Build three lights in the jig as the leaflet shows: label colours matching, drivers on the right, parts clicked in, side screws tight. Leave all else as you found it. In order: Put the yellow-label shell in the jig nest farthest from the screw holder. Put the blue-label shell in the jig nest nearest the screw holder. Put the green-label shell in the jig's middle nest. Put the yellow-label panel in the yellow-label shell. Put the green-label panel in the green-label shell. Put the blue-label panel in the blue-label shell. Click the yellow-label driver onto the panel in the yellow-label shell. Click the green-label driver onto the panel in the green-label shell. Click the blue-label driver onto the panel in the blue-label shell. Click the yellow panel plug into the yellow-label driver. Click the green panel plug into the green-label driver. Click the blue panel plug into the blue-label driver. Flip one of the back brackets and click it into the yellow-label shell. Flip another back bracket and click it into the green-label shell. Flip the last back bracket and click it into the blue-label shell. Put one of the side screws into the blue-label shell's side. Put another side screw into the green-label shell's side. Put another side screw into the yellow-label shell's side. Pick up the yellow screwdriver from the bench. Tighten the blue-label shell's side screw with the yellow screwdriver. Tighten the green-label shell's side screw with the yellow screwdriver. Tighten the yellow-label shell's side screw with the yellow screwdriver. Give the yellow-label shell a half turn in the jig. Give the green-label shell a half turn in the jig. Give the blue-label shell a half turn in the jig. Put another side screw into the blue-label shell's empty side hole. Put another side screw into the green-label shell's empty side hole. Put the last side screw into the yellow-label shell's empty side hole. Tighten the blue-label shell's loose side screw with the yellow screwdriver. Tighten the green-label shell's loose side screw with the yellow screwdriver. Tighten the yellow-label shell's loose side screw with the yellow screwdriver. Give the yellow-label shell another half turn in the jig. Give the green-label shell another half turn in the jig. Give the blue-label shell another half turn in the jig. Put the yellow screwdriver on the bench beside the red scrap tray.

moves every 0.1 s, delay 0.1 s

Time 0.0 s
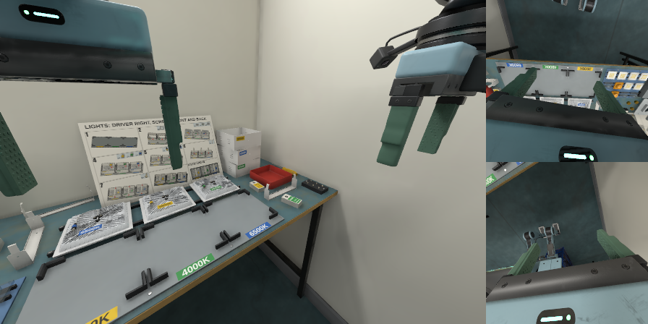C521 R564517312499600500590500543110e618484262 L469514291501600500410501456110e419496244 E474521

hold
R500499500 L500499500
R500495499e502498502 L500495500e501496499
R501490499e503494503 L501490499e501490498
R501486500e503489503 L501485499e502485497
R500482500e502485502 L500482499e502482497
R500478499e501482501 L500478500e503480497
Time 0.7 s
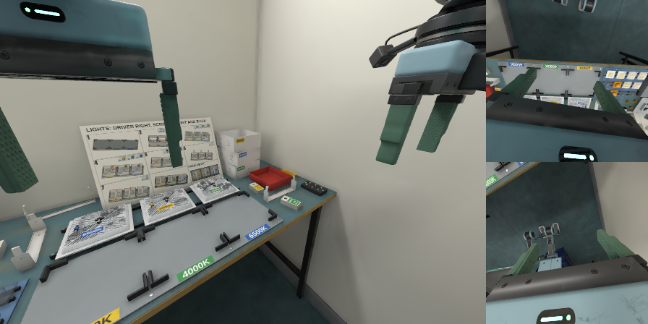C521 R564516313500600501590500543110e618485264 L468514291501600500410501456110e420496245 E474521

R500475499e500480500 L500475500e505478496
R500476500501500500500e500480500 L500476500501500500500e505478496
R500479500e500481500 L500479500e503479496
R500480500e500481500 L500480500e503480497
R500480500e500481500 L500480500e504480497
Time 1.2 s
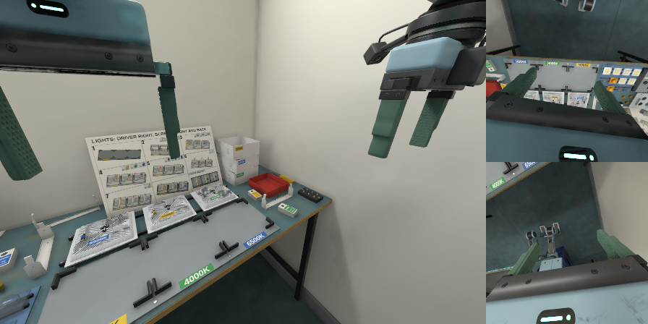C521 R562515315500600501590500543110e617486267 L467513294500600501410501456110e420495245 E474521

R500481500e500481500 L500481500e503480498
R500480500e500480500 L500480500e503480498
R500478500e500480500 L500478500e504479497
R500479500e500480499 L500479500e504479497
R500480500e500480499 L501480499e503479497
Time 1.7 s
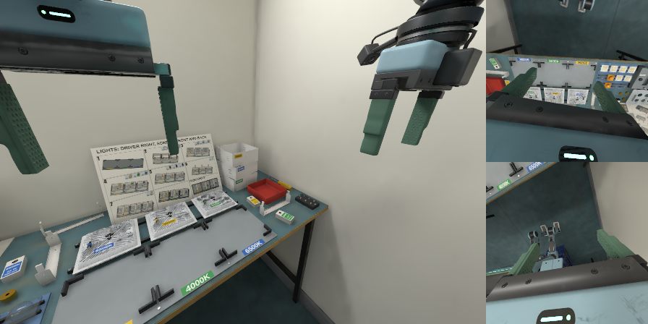C521 R561515318499600501590500543110e616486270 L466512297501600501410501456110e421495247 E474521

R500479500e500479499 L501479499e504479497
R500479500500500501500e500479499 L500479500e503479497
R500478500e501479498 L500478500e504479497
R500479499e501479499 L500479500e503479497
R500479499e500478498 L500478499501500501500e503478497
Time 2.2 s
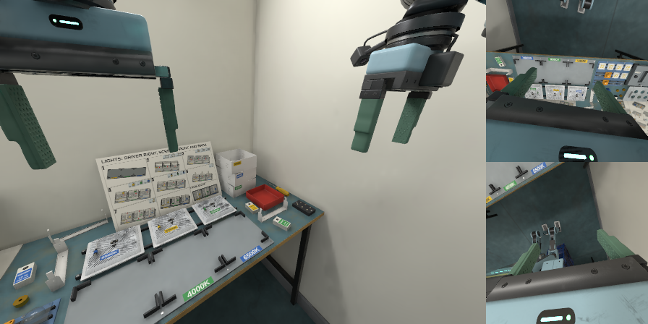C521 R560515321499600501590501543110e614487272 L465512300501600501410501456110e421495248 E474521

R500480500e501477498 L500479499e503479497
R500478500e500476497 L500478499e504478496
R500478499501500500500e501476497 L500478500e505478496
R500479499e501476497 L500478500e505478496
R501479499e501475497 L501479499e505479495
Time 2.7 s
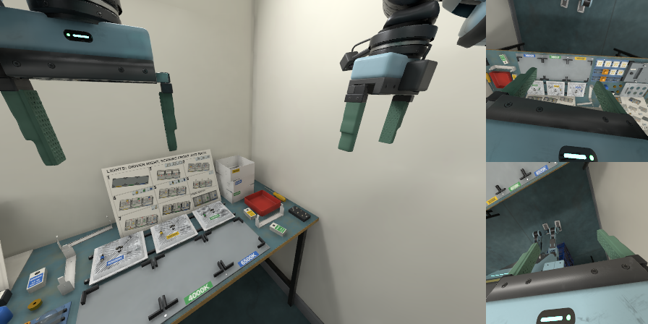C521 R557516326499600502590500543110e611487276 L462514304500600502410501456110e421497251 E474521

R501479500e500474496 L501479500e506479495
R500479500e499474496 L500479500e508478494
R499480501e498475497 L499481501e509479493
R499484501e498477498 L499485501e509482493
R499490502499500500500e498478498 L499490502499500499500e509484493
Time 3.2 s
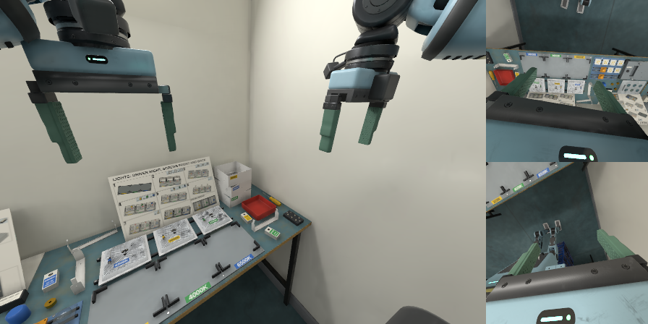C521 R553519335499600502590500543110e607488283 L458516313500600502410500456110e420499257 E474521

R499495503e497486501 L499495503e508490495
R498500504499500500500e498495503 L499501504499500500500
Re498502505
hold
hold
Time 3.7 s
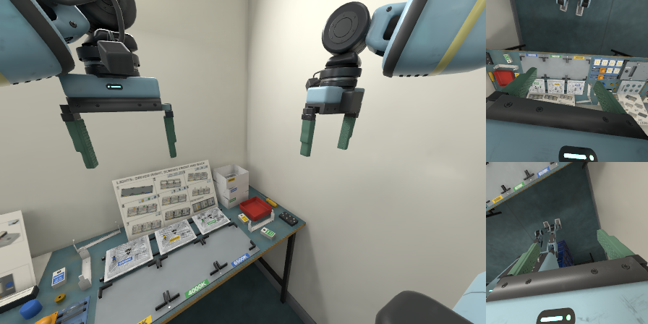C521 R549524343499600500590500543110e602489291 L454522322500600499410500456110e420502262 E474521

hold
L500498499
B505498502
B515494506
B527489511
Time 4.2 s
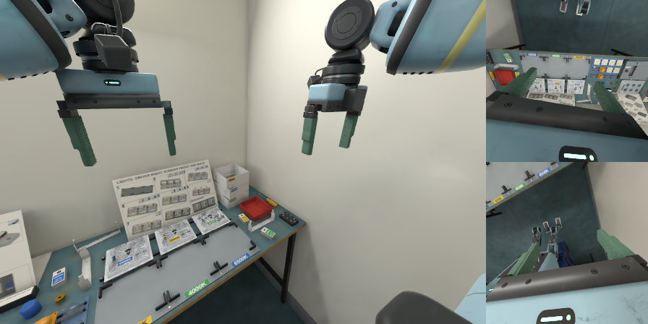C521 R549523343499600501590501543110e602489291 L454521321500600500410500456110e420502263 E474521

B538485516
B547481521
B553479523
B558477525
B559477525
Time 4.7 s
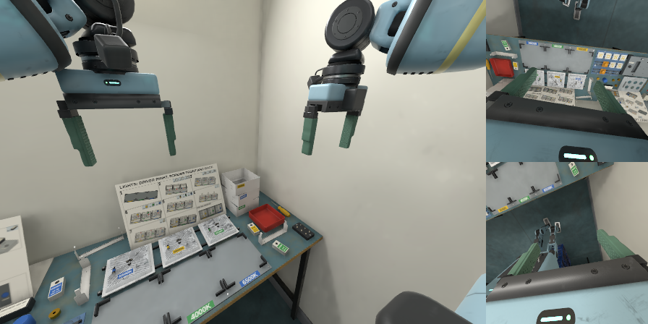C521 R549523342499600500590501543110e602489290 L454521321500600500410500456110e420502262 E474521

B558477525
B554479523
B547482520
B538485517
B528489512
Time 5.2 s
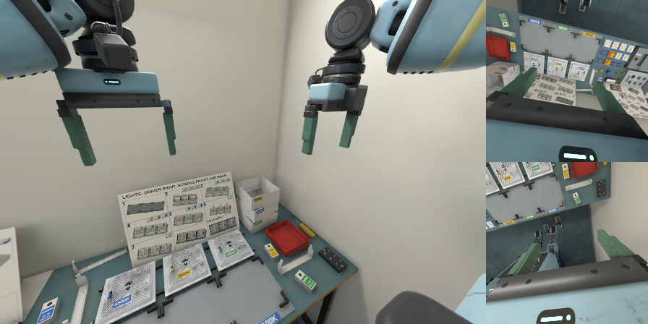C521 R549523342499600500590501543110e603488289 L454521321500600500410500456110e420502261 E474521

B516493507
hold
hold
hold
hold
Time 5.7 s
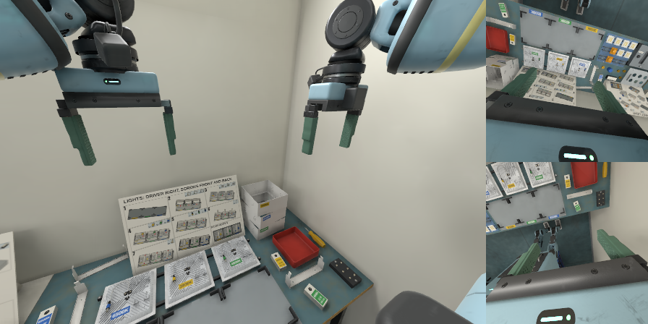C521 R549523342499600500590501543110e602488290 L454521321500600500410500456110e420502262 E474521

hold
hold
hold
hold
hold
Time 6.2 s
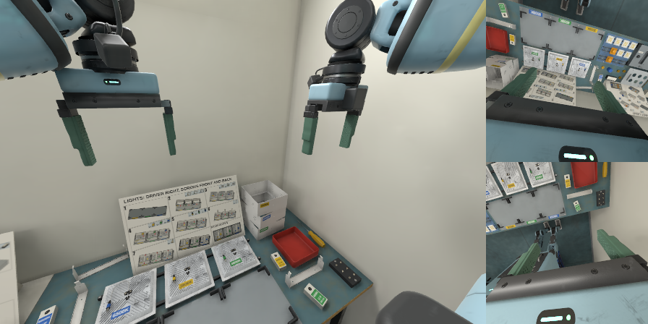C521 R549523342499600500590501543110e603488290 L454521321500600500410500456110e420502262 E474521

hold
hold
R502500501
R506501500500502500500
R511502500501504500500
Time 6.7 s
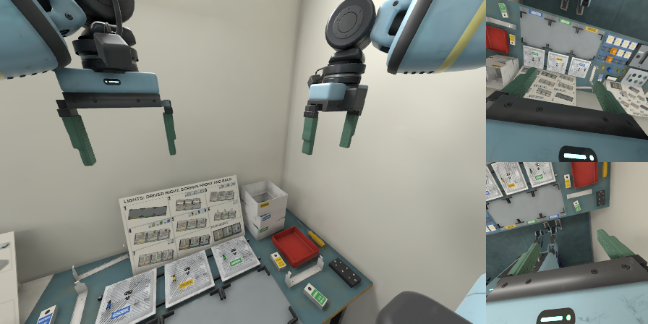C521 R550523343499600500590501543110e603489290 L454521321500600500410500456110e420502262 E474521

R515503501501505500500
R520505502501505501500e512505492
R524507503501506501500e514506490
R527509502500508501500e517509491
R530511501500509501500e520512491
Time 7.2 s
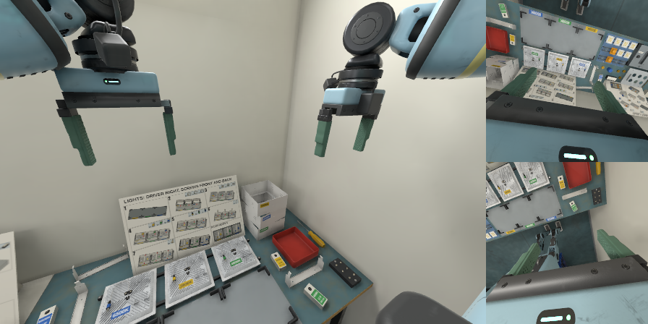C521 R559525343498600502594501535110e609491287 L454521321500600500410500456110e420502262 E474521

R532514500500510501500e521514489
R533518500500510502500e522517489
R532522499499509502500e523520490
R531525498499509502500e523522490
R529529497498509502500e523525491
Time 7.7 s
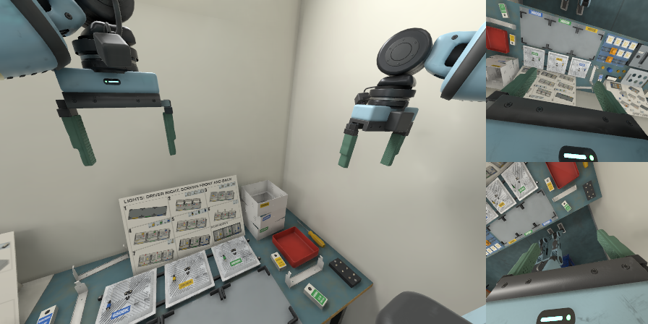C521 R576534343495600502598505518110e621500282 L454521321500600500410500456110e420502262 E474521

R525533496497508503500e522528494
R520536496497507503500e520530496
R515539496496506503500e518532498
R509541496496504503500e516534501
R503541496496503503500e514534503
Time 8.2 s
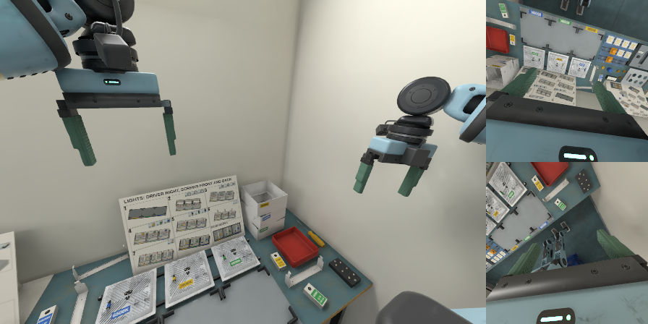C521 R588555341488599497599512502110e634520279 L454521321500600500410500456110e420502262 E474521

R496541496496501502500e511534507
R489540496497499502500e508535510
R483539497497498502500e504534514
R479536497497496501500e502533516
R475533496498495501500e498530519
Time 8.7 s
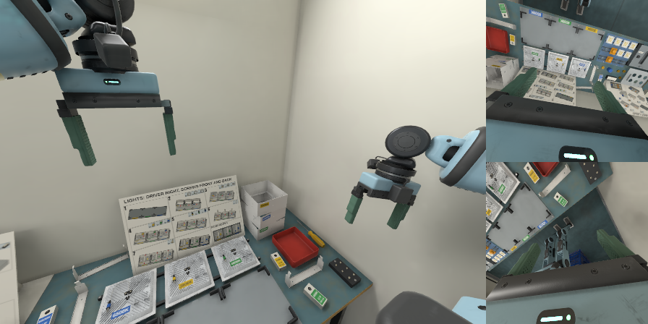C521 R584575339484598491599516501110e638535283 L454521321500600500410500456110e420502262 E474521

R471529495499494500500e495525521
R470526495500493499500e493522522
R469522495501492499500e491517521
R469519495501491499500e490514522
R471516494502491498500
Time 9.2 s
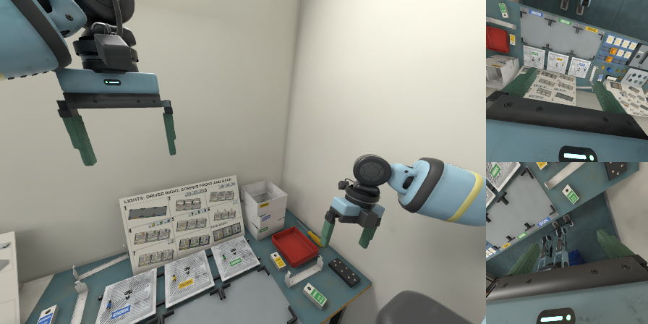C521 R567592337487598488598515515110e633549297 L454521321500600500410500456110e420502262 E474521

R473512494503492498500e489509521
R475511494503492498500e487505520
R476508495504492498500e487501519
R478508494504492497500e487500518
R482506494504493497500e487499516
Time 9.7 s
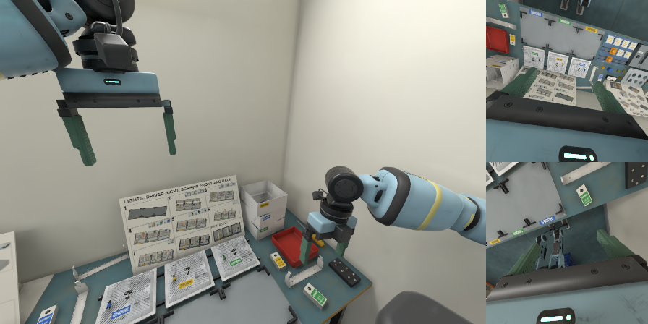C521 R554598334492599491595510529110e628552306 L454521321500600500410500456110e420502262 E474521

R485504495504494497500e490497513
R488503496503495498500e491497511
R490502496503495498500e492496509
R492502497503496498500e493497508
R494501498502497498500e493497507
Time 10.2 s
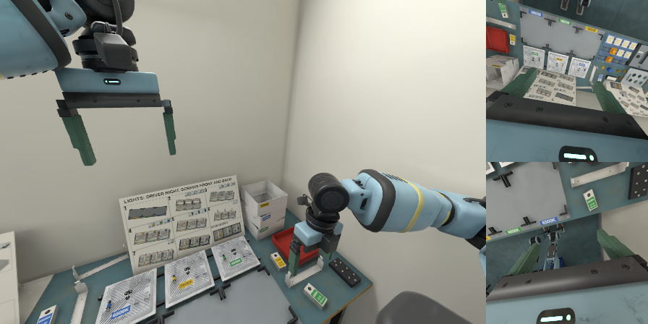C521 R547600331498600497591503541110e622551313 L454521321500600500410500456110e420502262 E474521

R496502498501498499500e496498504
hold
hold
hold
hold
